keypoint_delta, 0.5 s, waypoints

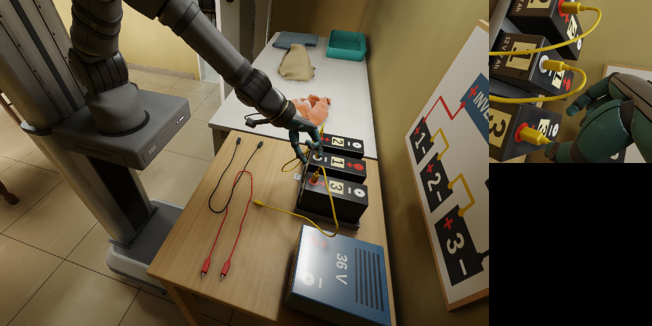R 169 387 410, 32 73 -60, 86 4 51, 22, tips 13 17 104, 13 67 105, 5 37 62. Base. Camera 545, 1 71 71, 100 -2 0

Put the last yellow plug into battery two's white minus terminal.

R497476506504500502497499497t500499500i500496500m500500499 B500500500
